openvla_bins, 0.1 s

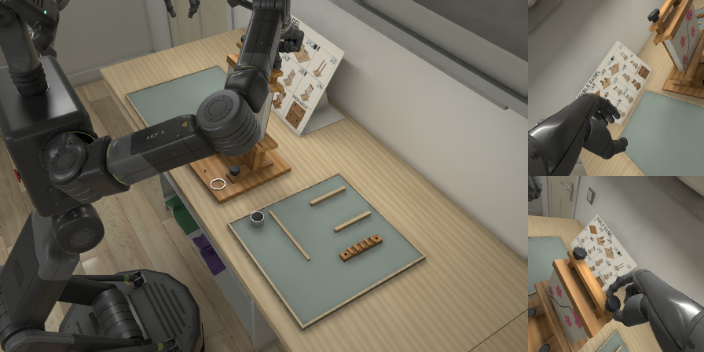R 31 -295 1229, -10 68 72, 46 -62 64, 5, tips 1 33 124, 31 62 125, 6 45 69, -10 42 62, -22 40 55. L -256 -508 1511, 0 71 70, -100 2 -2, 37, tips 15 -21 124, 21 -73 125, 4 -73 125, -12 -73 122, -27 -75 109. Base. Camera 1887, 0 -71 -70

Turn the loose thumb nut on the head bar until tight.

128 128 128 128 128 128 0 129 128 127 127 129 128 128 128 128 128 128 128 128 128 128 128 128 128 128 128 128 98 128 128 128 128 128 128 128 128 128 128 128 128 128 128 128 128 128 128
